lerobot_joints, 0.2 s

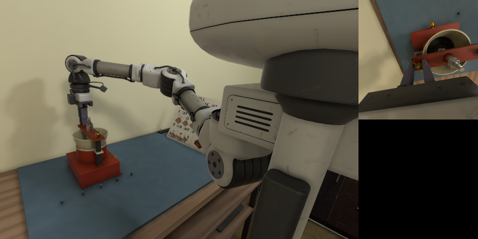R joints 23 112 -96 67 -67 94 135, 846 119 1105, 0 0 -100, -100 3 0, 21. Torso joints 678. Base. Camera 88 358 1362, 65 -70 -30, -71 -70 7
{"j1.pos": 23.4, "j2.pos": 112.5, "j3.pos": -96.1, "j4.pos": 66.6, "j5.pos": -67.0, "j6.pos": 93.5, "j7.pos": 134.6, "grip.pos": 19, "t1.pos": 677.8, "forward.pos": 0.0, "left.pos": 0.0, "turn_left.pos": 0.0}

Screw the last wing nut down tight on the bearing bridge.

{"j1.pos": 23.4, "j2.pos": 112.5, "j3.pos": -96.2, "j4.pos": 66.4, "j5.pos": -67.0, "j6.pos": 93.5, "j7.pos": 135.3, "grip.pos": 27, "t1.pos": 677.8, "forward.pos": 0.1, "left.pos": 0.1, "turn_left.pos": 0.0}
